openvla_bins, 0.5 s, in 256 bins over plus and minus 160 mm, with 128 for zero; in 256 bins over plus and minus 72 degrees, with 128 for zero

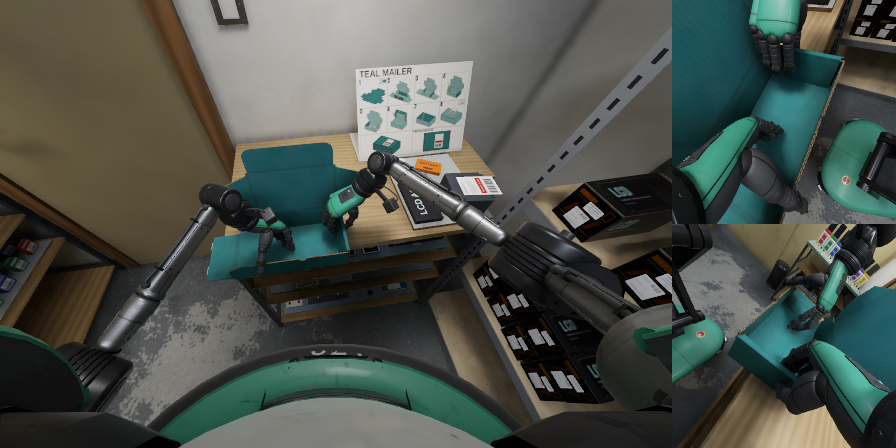R 19 10 669, 4 58 82, -97 22 -11, 13, tips 16 40 121, 22 69 125, 4 68 125, -13 66 121, -27 66 109. L -154 87 609, 2 90 44, -48 40 -78, 96, tips 15 12 123, 21 -105 124, 4 -106 125, -13 -108 121, -28 -104 102. Base. Head 0 53. Camera 1409, 0 -59 -81

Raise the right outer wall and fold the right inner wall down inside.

128 128 128 128 128 128 0 128 130 128 128 126 128 128 127 128 129 127 128 128 127 128 128 128 128 128 128 128 255 128 128 128 128 128 128 128 128 128 128 129 129 128 128 128 128 128 128 128 128
